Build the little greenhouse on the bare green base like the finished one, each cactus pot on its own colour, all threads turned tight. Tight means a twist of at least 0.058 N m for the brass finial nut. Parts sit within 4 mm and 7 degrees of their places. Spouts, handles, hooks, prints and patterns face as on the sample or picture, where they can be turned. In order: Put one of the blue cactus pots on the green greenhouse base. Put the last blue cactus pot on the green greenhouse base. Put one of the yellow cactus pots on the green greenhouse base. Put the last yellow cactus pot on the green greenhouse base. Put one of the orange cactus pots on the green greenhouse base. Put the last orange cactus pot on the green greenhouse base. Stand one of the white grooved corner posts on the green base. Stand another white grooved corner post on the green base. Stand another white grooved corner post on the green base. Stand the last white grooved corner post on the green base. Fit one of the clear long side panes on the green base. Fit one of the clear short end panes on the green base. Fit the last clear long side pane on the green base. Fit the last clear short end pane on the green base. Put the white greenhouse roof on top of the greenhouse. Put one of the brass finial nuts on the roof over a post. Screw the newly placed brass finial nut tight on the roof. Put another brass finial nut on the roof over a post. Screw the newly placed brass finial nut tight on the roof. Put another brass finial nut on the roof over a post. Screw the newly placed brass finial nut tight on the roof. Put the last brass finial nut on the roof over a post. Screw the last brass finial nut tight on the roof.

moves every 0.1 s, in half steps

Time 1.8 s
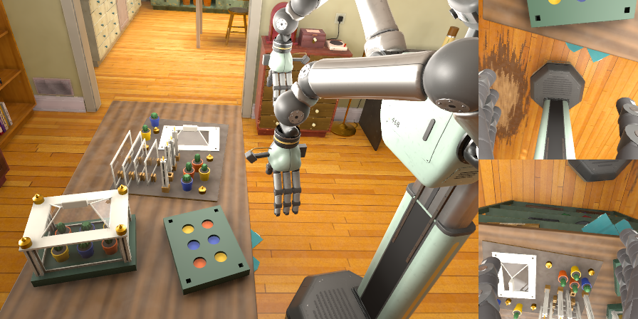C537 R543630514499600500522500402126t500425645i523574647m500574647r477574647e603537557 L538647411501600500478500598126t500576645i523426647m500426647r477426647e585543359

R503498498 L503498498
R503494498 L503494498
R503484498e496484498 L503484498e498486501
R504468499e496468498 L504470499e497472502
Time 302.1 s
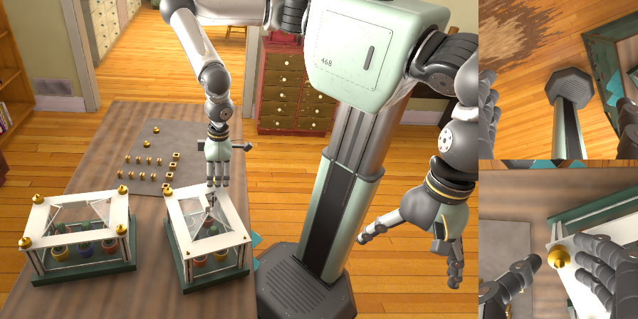C537 R498667443501600497518497402037t500472645i523525647m500526647r477526646e465565503 L584617341501600501409501541126t500576645i523426647m500426647r477426647e655531356

R497496502498390501500
R498498501498390501500
R501498502500390500500
R501498502501390502500e503478485
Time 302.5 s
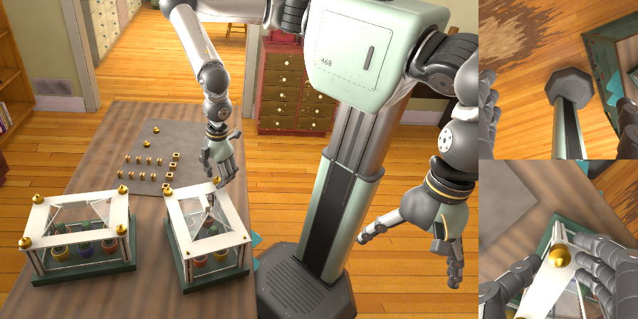C537 R498667443502600498585497447037t500472645i523525647m500526647r477526646e466562503 L584617341501600501409501541126t500576645i523426647m500426647r477426647e655531356

R501498502500390500500
R500498500500390500500
R501500502500390500500e506482482
R501498502498392501500
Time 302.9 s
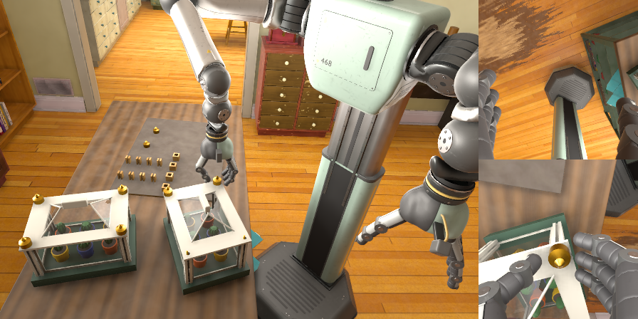C537 R498667442502600499599498517037t500472645i523525647m500526647r477526646e467557499 L584617341501600501409501541126t500576645i523426647m500426647r477426647e655531356

R501498502498392501500
R501498502500390500500e506480482
R501500502500390500500
R501498502498390501500e504500489
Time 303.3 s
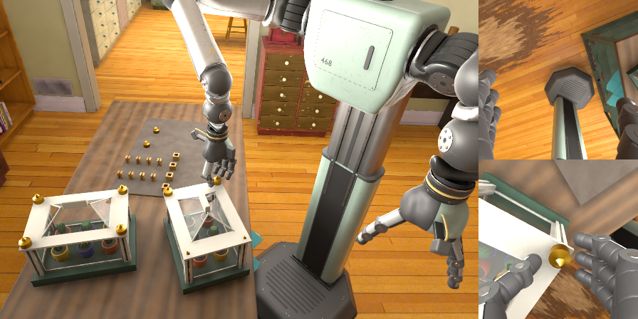C537 R498667442501600500546499589037t500472645i523525647m500526647r477526646e468553496 L584617341501600501409501541126t500576645i523426647m500426647r477426647e655531356

R502500503498390501500
R502500503500390500500
R502498503501390502500e501506494
R502498503500392500500
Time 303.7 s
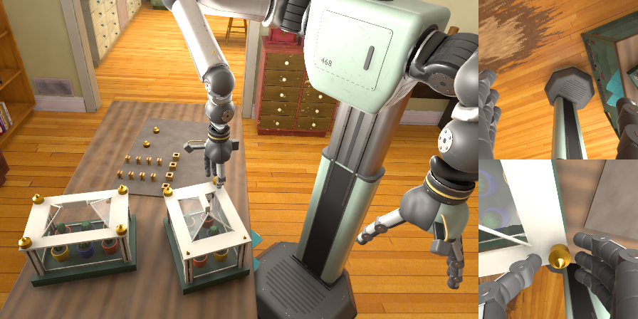C537 R498667442500600500466499594037t500472645i523525647m500526647r477526646e468553495 L584617341501600501409501541126t500576645i523426647m500426647r477426647e655531356

R501500504500392500500
R501502504498390501500e498504501
R502502503498390501500
R501502504500390500500
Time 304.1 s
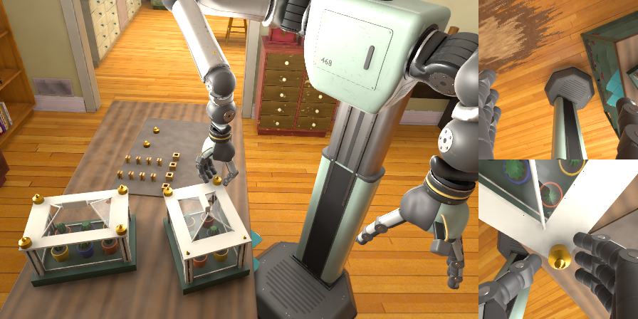C537 R499667442498600499408499539037t500472645i523525647m500526647r477526646e468553495 L584617341501600501409501541126t500576645i523426647m500426647r477426647e655531356

R501502504500388500500t500504500i500497500m500496500r500497500
R501502504500390500500t500506500i500495500m500493500r500493500
R500500503500418500500m500495500r500490500
R501500504t500506500i500495500m500494500r500495500
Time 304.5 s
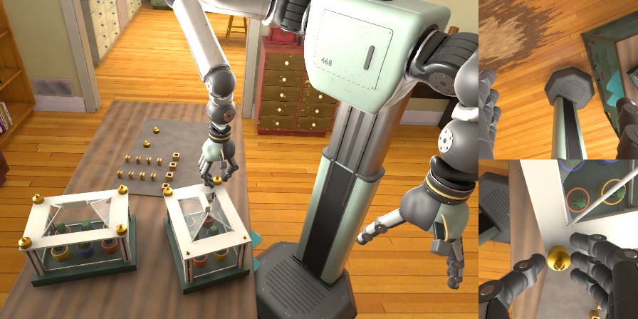C537 R498668443498600498404498473026t500477645i523521647m500521647r477519646e469551494 L584617341501600501409501541126t500576645i523426647m500426647r477426647e655531356

R502500503500518500500t500506500i500495500m500494500r500495500
R504498502500566500500t500503500i500498500m500499500r500501500
R503498500500594500500t500504498m500497498r500498499
R500500500500604500500t500509496i500497498m500493497r500496498e495518504
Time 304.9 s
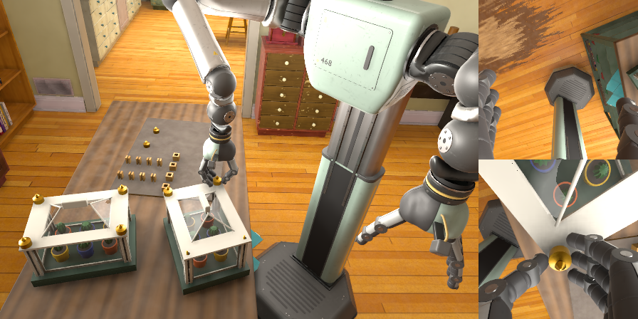C537 R499668442498600499401499513023t500481645i523518647m500521647r477517646e469553494 L584617341501600501409501541126t500576645i523426647m500426647r477426647e655531356

R500500500500608500500t500513494i500494497m500490496r500493497
R500498500498610501500i500495498m500490497r500494498
R498498501498610501500t500511496i500496500m500488497e495518509
R497498502500608500500i500498500m500487496r500498500
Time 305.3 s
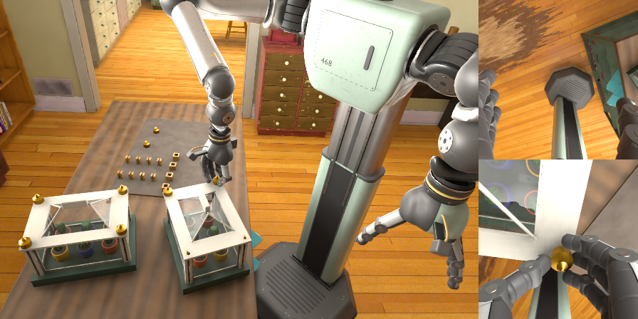C537 R498668442499600500451499587021t500484643i523512645m500522647r477510644e468557496 L584617341501600501409501541126t500576645i523426647m500426647r477426647e655531356

R497498502499608498500
R497498502500610500500i500499500m500486496r500498501e496516508
R498498504500610500500
R500498503500608500500i500499500m500485496r500499500
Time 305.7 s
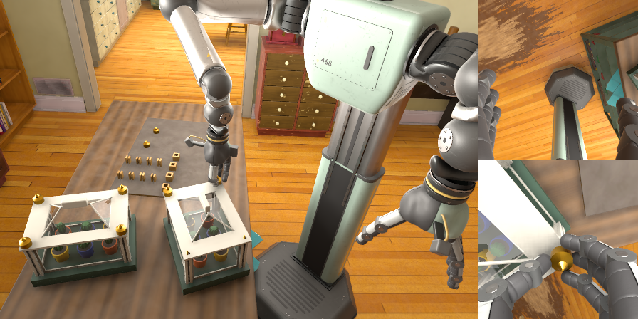C537 R498668442500600500531500595020t500484644i523511645m500522647r477509645e467561498 L584617341501600501409501541126t500576645i523426647m500426647r477426647e655531356

R500498503500610500500
R498496504500610500500e497516512
R499498506499610498500
R499498506499610498500t500509497
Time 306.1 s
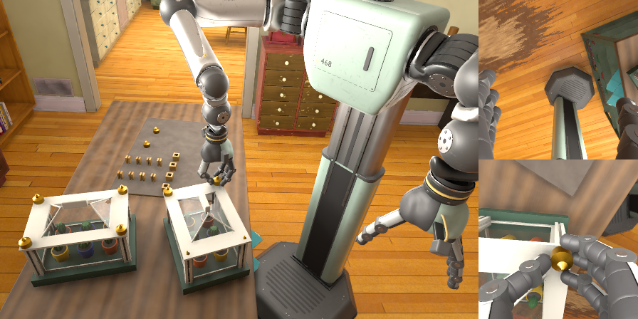C537 R497668442502600499590499543020t500484644i523511644m500522647r477509644e466566502 L584617341501600501409501541126t500576645i523426647m500426647r477426647e655531356

R499498506500610500500e497512510
R501498504500610500500t500508497
R501496504500610500500
R502498506500610500500t500507498m500486496r500501501
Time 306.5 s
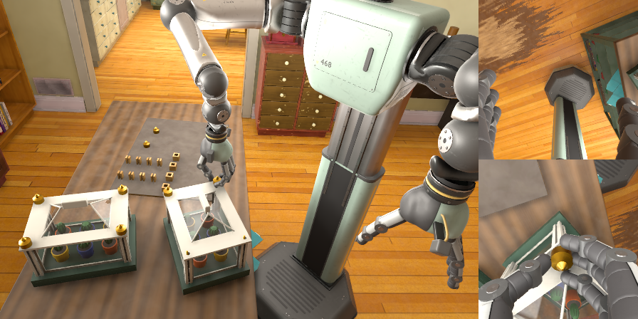C537 R497668443502600498596498472020t500484644i523511644m500522648r477509644e465569504 L584617341501600501409501541126t500576645i523426647m500426647r477426647e655531356

R502498506500608500500i500501500m500487496e500496500
R502498506500610500500t500506498e501484494
R502498503500610500500t500506498m500489497r500501500
R502500503499610498500t500505498i500502501m500490497r500501500
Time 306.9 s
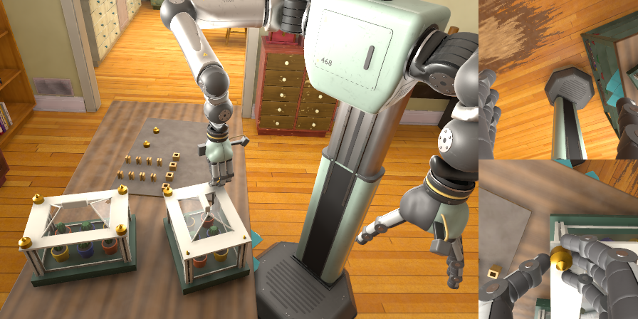C537 R498668443500600497545497411021t500483644i523512644m500521648r477510645e465569505 L584617341501600501409501541126t500576645i523426647m500426647r477426647e655531356

R502498503499610498500t500505499e500496497
R502498503500610500500t500504499m500489497e501488489
R504498502500610500500t500502499m500494498
R504500502500608500500t500501500i500499500m500501500e500514497
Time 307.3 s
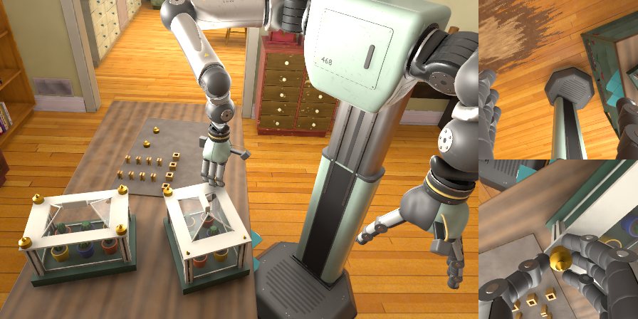C537 R498668443499600497465497406021t500482645i523513645m500521648r477511645e465569504 L584617341501600501409501541126t500576645i523426647m500426647r477426647e655530356

R502498503499586498500t500500499i500500499
R502498503500542500500m500501500r500501500
Rt500499500i500501500m500501500r500502500
Rt500498500i500502500r500502500
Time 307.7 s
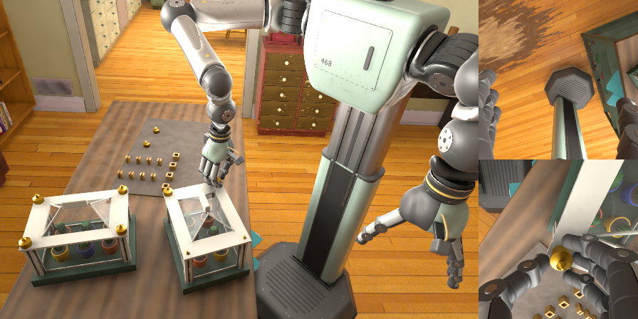C537 R498668443499600497432497427024t500482644i523513645m500524648r477511645e465571504 L584617341501600501409501541126t500576645i523426647m500426647r477426647e655531356

Rt500494500i500506500m500504499r500506500
Rt500491500i500510501m500506499r500512501
Rt500493500i500510501m500504499r500512501
Ri500507501m500501499
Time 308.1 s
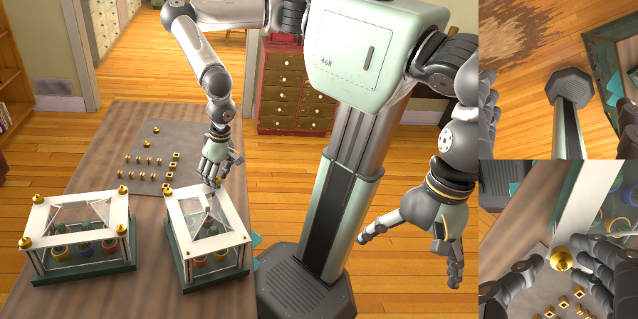C537 R498668443499600497432497426037t500474645i523522645m500528647r477523646e465571504 L584617341501600501409501541126t500576645i523426647m500426647r477426647e655531356

R500498503499484498500i500504501m500498500
R500496503500442500500e500488497
R498496501500406500500
R498496501500392500500i500501500r500501500
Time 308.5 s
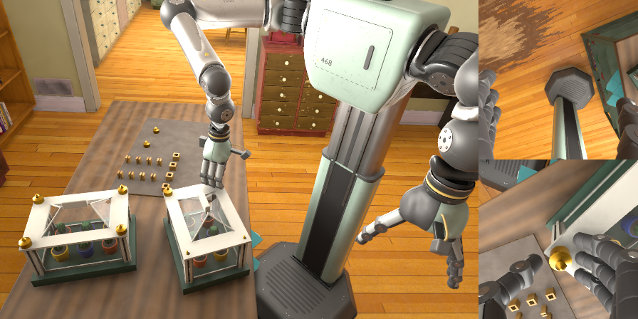C537 R498668443500600497475497403036t500473645i523525646m500526647r477525646e465569504 L584617341501600501409501541126t500576645i523426647m500426647r477426647e655531356

R497496502500390500500e499482496
R497494502498390501500
R497494502498392501500
R498496501500392500500e503484490
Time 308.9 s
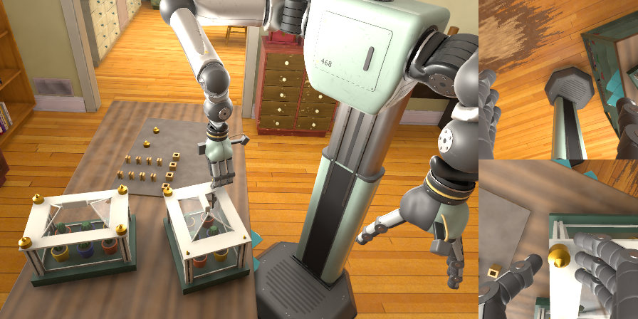C537 R497667443501600497554497416036t500473645i523526646m500526647r477526646e465565504 L584617341501600501409501541126t500576645i523426647m500426647r477426647e655531356

R498498501500390500500
R500498500500390500500e503482488
R501500502500392500500
R500498500498390501500e506482482
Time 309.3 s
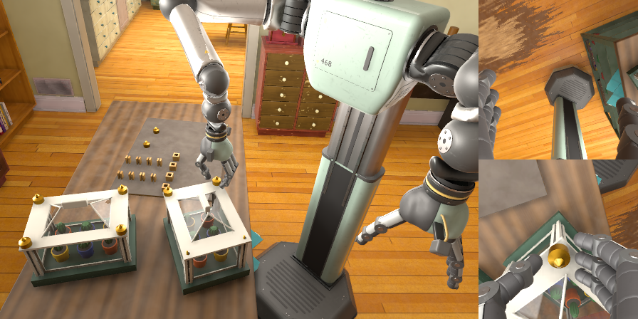C537 R497667442502600498598498482036t500473645i523526646m500526647r477526646e466562502 L584617341501600501409501541126t500576645i523426647m500426647r477426647e655531356

R500498500498390501500
R500498503500390500500
R501500502500390500500e505478483
R501500502498390501500
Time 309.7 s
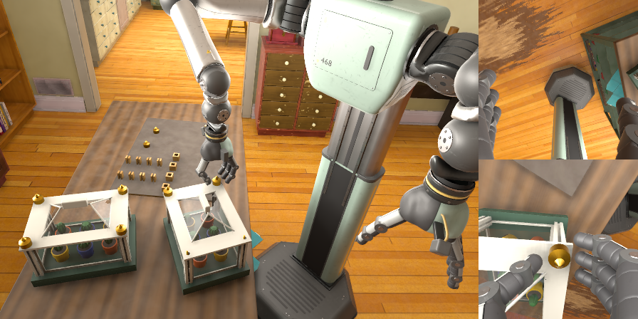C537 R497667442502600500586499551036t500473645i523526646m500526647r477526646e467557499 L584617341501600501409501541126t500576645i523426647m500426647r477426647e655531356

R501498502498390501500
R501498502501392502500
R502498503500392500500
R502498503500392500500e502498493
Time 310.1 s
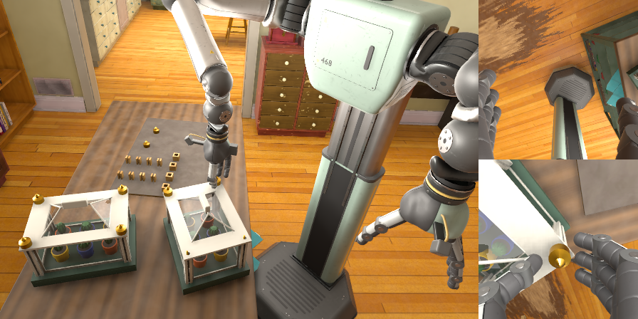C537 R498667442501600500521499598036t500473645i523526646m500526647r477526646e468554496 L584617341501600501409501541126t500576645i523426647m500426647r477426647e655531356

R502500503498390501500
R502500503500388500500
R501500504500390500500e498504501
R502500503500392500500
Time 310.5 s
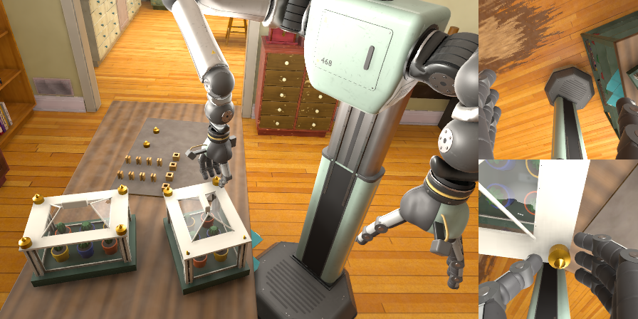C537 R498667442499600500435499576036t500473645i523526646m500526647r477526646e468553495 L584617341501600501409501541126t500576645i523426647m500426647r477426647e655531356

R502502506498392501500
R501502504498390501500e498508504
R502502503500390500500t500502500i500498500m500497499r500498500
R501502504500390500500t500506500i500495500m500493499r500495500
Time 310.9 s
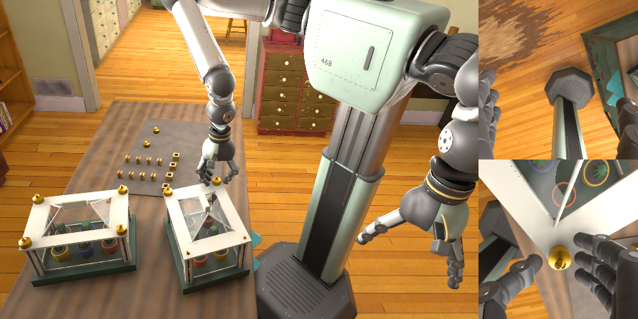C537 R498668442498600499401499514035t500473645i523525646m500526647r477525646e468554495 L585617341501600501409501541126t500576645i523426647m500426647r477426647e655531356

R500500503500408500500t500509500i500491500m500490500r500491500
Ri500493500m500493500r500493500
R502500503500492500500t500504499i500498500m500498500r500499500
Rt500509497i500498499m500496498r500498499
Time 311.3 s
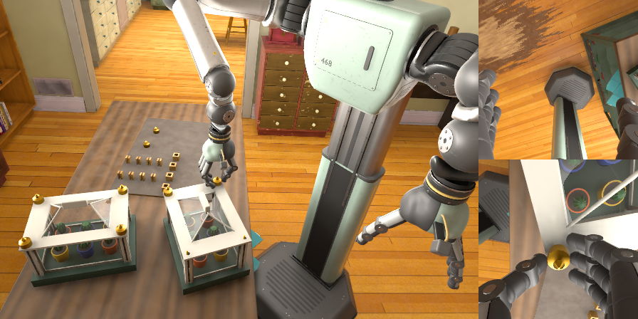C537 R498668442498600498403498474023t500480645i523518646m500520647r477519646e469552495 L584617341501600501409501541126t500576645i523426647m500426647r477426647e655531356

Rt500515494i500495498m500492497r500495498
Rt500515493i500494497m500490496r500493497
Rt500515494i500493498m500486496r500493498
R500498503498512501500r500495499
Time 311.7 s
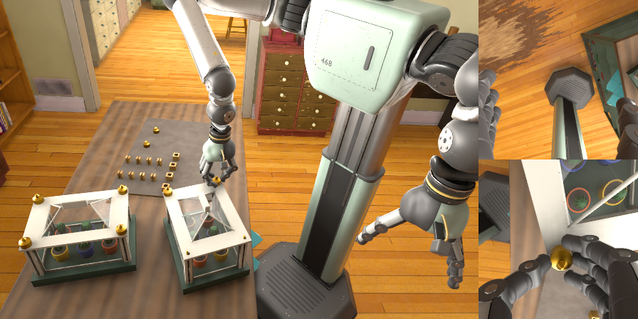C537 R499668443498600498403498476020t500484643i523512644m500522647r477512644e469553495 L584617341501600501409501541126t500576645i523426647m500426647r477426647e655531356

R501498502500536503500m500484495
R503498500500564503500i500498500m500483495
R503500498500588503500r500499500
R502500499501604504500m500482494r500499500
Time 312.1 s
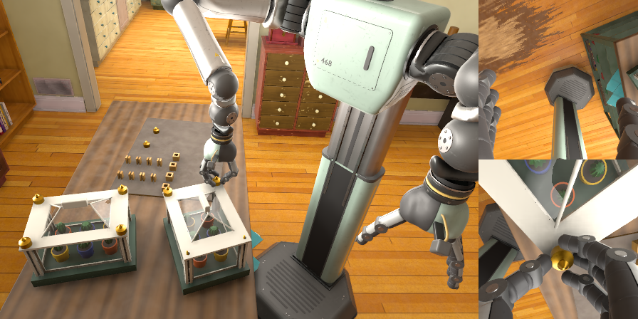C537 R499668442496600500404496528020t500485643i523509643m500522647r477510643e468555494 L584617341501600501409501541126t500576645i523426647m500426647r477426647e655531356

R502498499502608506500i500499500e504514482
R500498497502608503500m500481494r500499500
R499498498501610502500
R496498501500610500500
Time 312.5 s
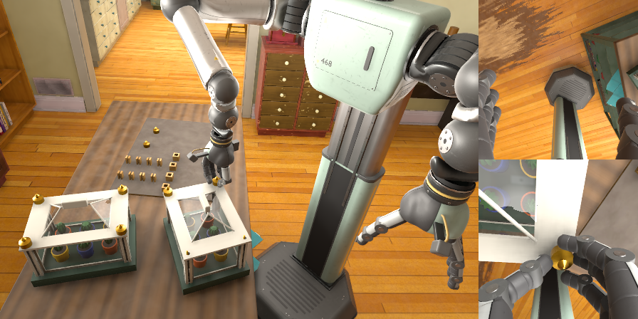C537 R499668441497600505456494589020t500485643i523508643m500523647r477509643e469559492 L584617341501600501409501541126t500576645i523426647m500426647r477426647e655531356

R497498502500608500500e493516513
R497498502500608500500
R495498504500610500500
R497498505500610500500
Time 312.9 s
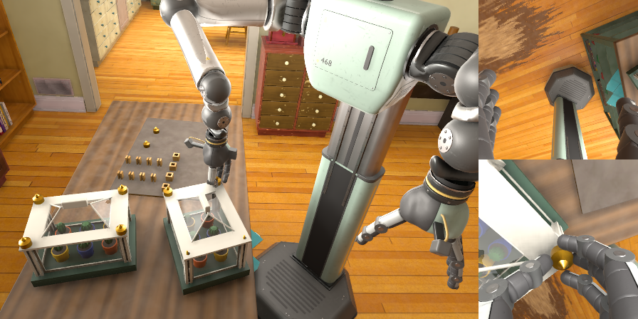C537 R498668441503600505535494594020t500485643i523508643m500522647r477509643e467564496 L584617341501600501409501541126t500576645i523426647m500426647r477426647e655531356

R497498505500608500500e493516523
R497498505500610500500
R498498507500608500500
R499498508500600500500
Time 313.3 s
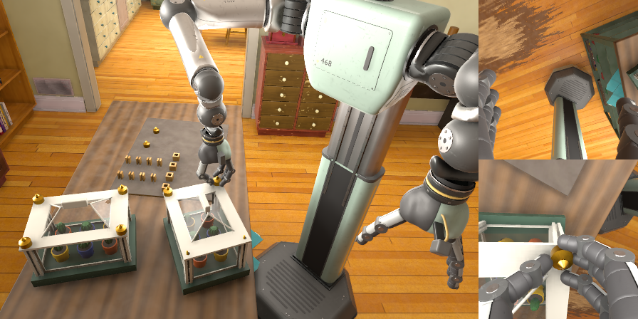C537 R497668442507600502592493539020t500485643i523508643m500523647r477508643e466568502 L584617341501600501409501541126t500576645i523426647m500426647r477426647e655531356

R498498507500580500500
R499498506500564500500e498508517
R499498506500558500500
R502498506500558500500t500512496i500499500m500480493
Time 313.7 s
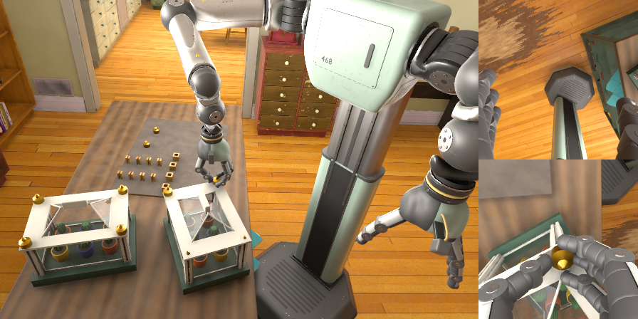C537 R497668442507600498599493490020t500485643i523508643m500522647r477508643e465571506 L584617341501600501409501541126t500576645i523426647m500426647r477426647e655530356

R502498506500558500500
R502498506500558500500e499506511
R502498506498558501500
R502498506500558500500
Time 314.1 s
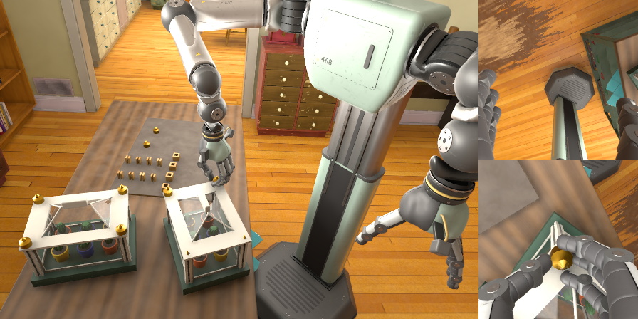C537 R497668443506600495585492449020t500485644i523508643m500522647r477508643e465572509 L584617341501600501409501541126t500576645i523426647m500426647r477426647e655530356

R504498505500558500500t500513495i500499500m500479493r500499500
R504498505500558500500
R504498505500558500500e498502507
R504498505500558500500
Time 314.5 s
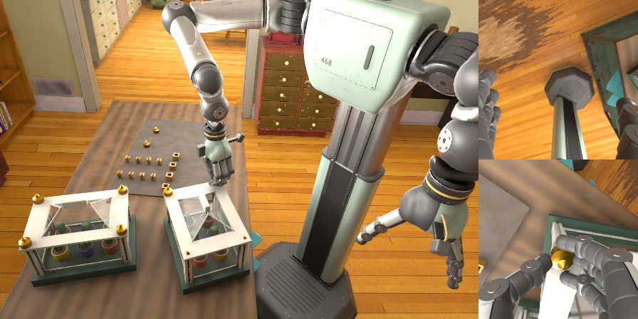C537 R497668443504600493555492417020t500485644i523507643m500522647r477508643e465574511 L584617341501600501409501541126t500576645i523426647m500426647r477426647e655531356

R502498503500558500500e499494498
R502498503500558500500e499486493
R502498503500558500500
R504498502500558500500
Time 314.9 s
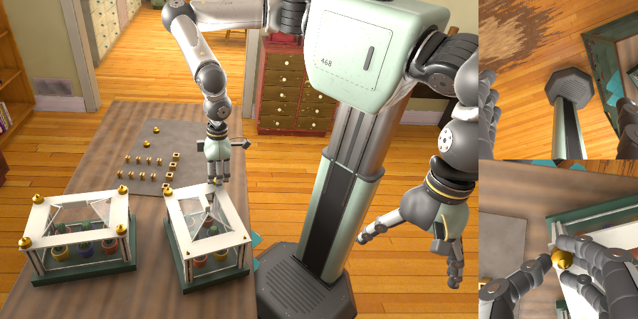C537 R497668444501600492515492401020t500485644i523507643m500522647r477508643e465573511 L584617341501600501409501541126t500576645i523426647m500426647r477426647e655531356

R505498503500558500500m500478492r500499500e501504494
R504498502500558500500e499482488
R504498502500558500500e501480482
R504498502500558500500
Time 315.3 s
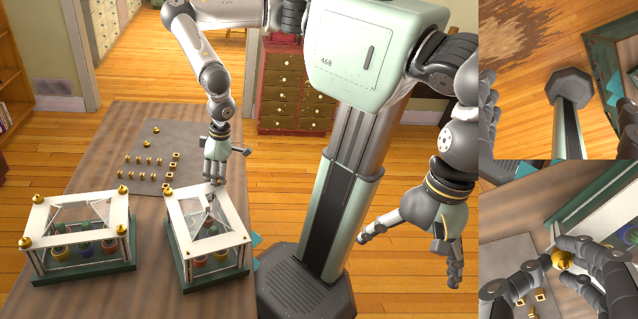C537 R498668443498600492472492404020t500485644i523507643m500522647r477507643e465571508 L584617341501600501409501541126t500576645i523426647m500426647r477426647e655531356

R504498502500558500500
R502498503500550500500
R501498502500528500500
hold
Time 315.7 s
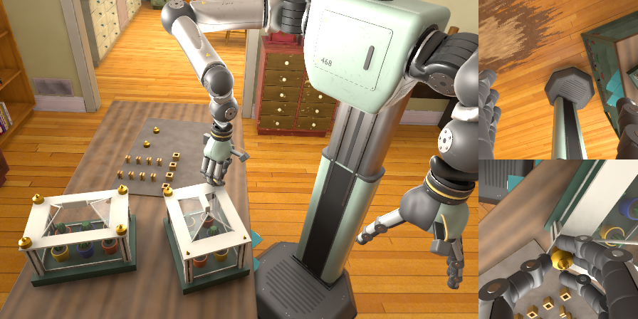C537 R499668443496600493446492416020t500485644i523507643m500522647r477507643e465572507 L584617341501600501409501541126t500576645i523426647m500426647r477426647e655531356

hold
Rt500511496m500480493
R500498503502500499500t500505499m500492498
R498498501503500498500t500499500m500501500e499488493
R500496500503500498500i500501500r500501500e500478487
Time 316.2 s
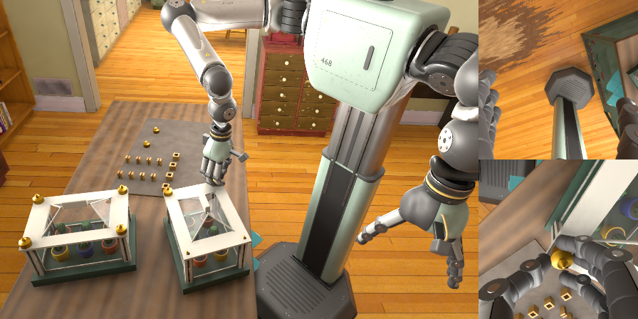C537 R498668443498600495446494416023t500483645i523507643m500524648r477507643e465571506 L584617341501600501409501541126t500576645i523426647m500426647r477426647e655531356

R500496500i500502500r500502500e502480486
R500498500503500498500t500499499m500500499e501488489
Rt500498499i500503500m500502499r500503500e501490492
R498498501502500499500t500494499i500509501m500505499r500509501
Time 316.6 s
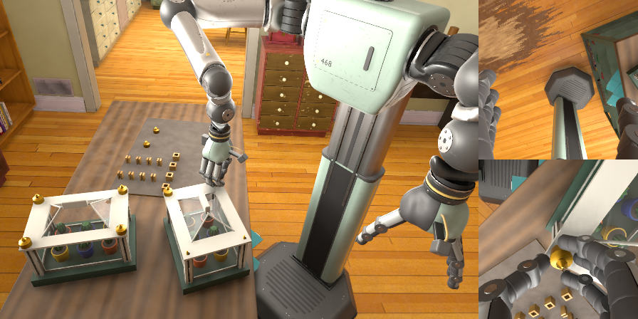C537 R498668443499600496445496416026t500481644i523509643m500525647r477509643e465568504 L584617341501600501409501541126t500576645i523426647m500426647r477426647e655531356

R498496501502500499500t500489500i500514502m500507500r500514502
Rt500492501i500513503m500504500r500513503
Ri500510502m500501500r500509502
Rm500498500r500505501
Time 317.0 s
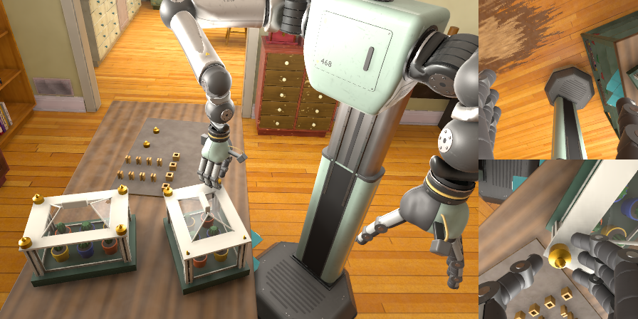C537 R498668443500600497445497416039t500473645i523524646m500530647r477523646e465567503 L584617341501600501409501541126t500576645i523426647m500426647r477426647e655531356

R501500504500492500500m500497500r500503501
R502498503500456500500m500496500
R501496502500418500500
R500496500498400501500
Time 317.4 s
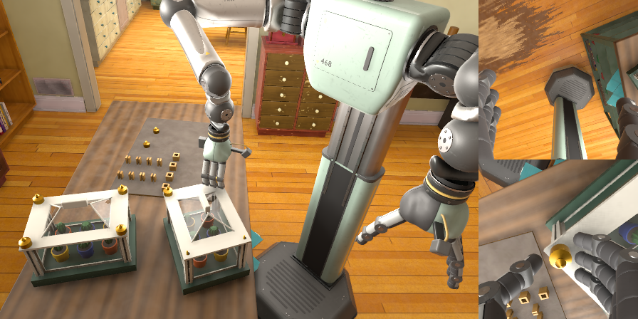C537 R498667442500600497484497401035t500473645i523525646m500526647r477525647e465567503 L584617341501600501409501541126t500576645i523426647m500426647r477426647e655531356

R500496500498398501500e501480494
R498496501500398500500
R498498501500398500500
R500500503500396500500
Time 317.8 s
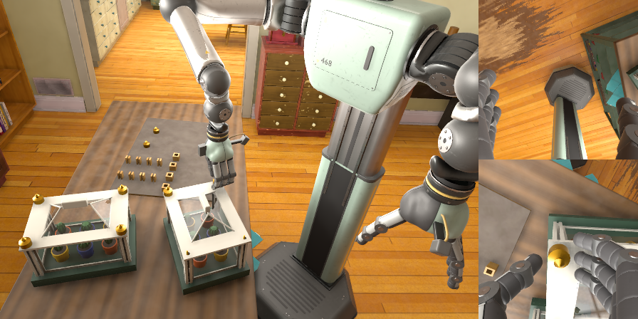C537 R498667442501600497557497418035t500473645i523525646m500526647r477525647e466563502 L584617341501600501409501541126t500576645i523426647m500426647r477426647e655531356

R498498501498398501500e503480490
R498498501498398501500
R501498502500398500500
R501500502500398500500
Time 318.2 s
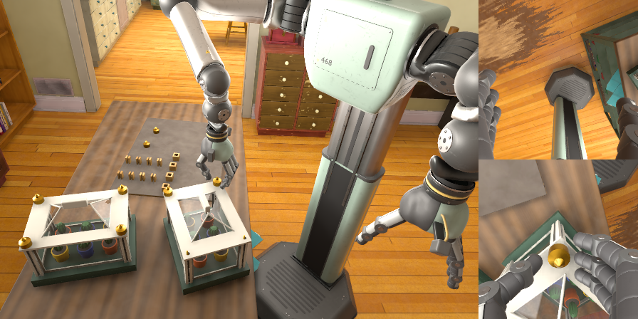C537 R498667442502600498596498472035t500473645i523525646m500525647r477525647e466560501 L584617341501600501409501541126t500576645i523426647m500426647r477426647e655531356

R500498500500398500500e506480482
R501498502500396500500
R501498502498398501500
R501498502498398501500e508480481
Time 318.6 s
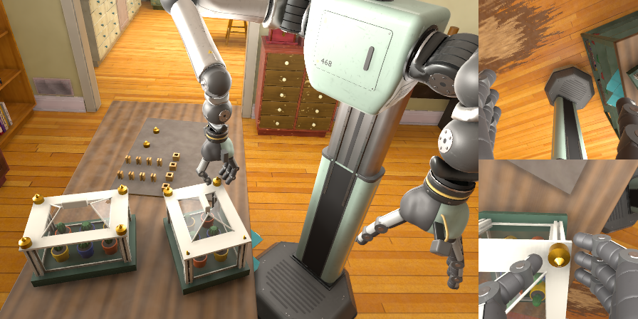C537 R498667442502600499584499555035t500473645i523525646m500525647r477525647e467556498 L584617341501600501409501541126t500576645i523426647m500426647r477426647e655531356

R501500502500398500500
R501498502500398500500e503494490
R502500503500396500500e499506498
R502500503498396501500
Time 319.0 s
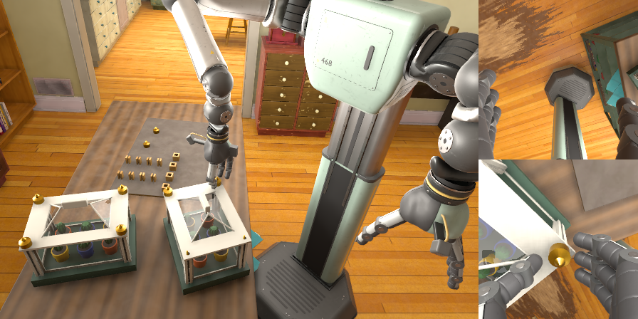C537 R498667442501600500522499598035t500473645i523525646m500525647r477525647e468554495 L584617341501600501409501541126t500576645i523426647m500426647r477426647e655531356

R502500503498398501500
R502498503500398500500e502502493
R502502503500398500500
R502504503500396500500
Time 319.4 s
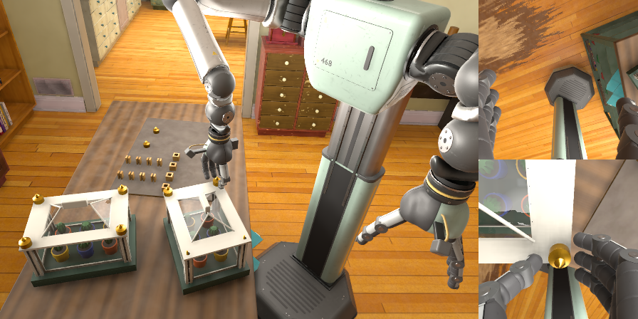C537 R499668442499600500447500585035t500473645i523525646m500525647r477525647e469553494 L584617341501600501409501541126t500576645i523426647m500426647r477426647e655531356

R501502504498398501500t500501500i500499500m500498500r500498500e498510501
R501502504500398500500t500505500i500496500m500494500r500494500
R501502504500404500500t500508500i500492500m500491500r500491500
R502500503500444500500t500510500i500490500m500495500r500494500
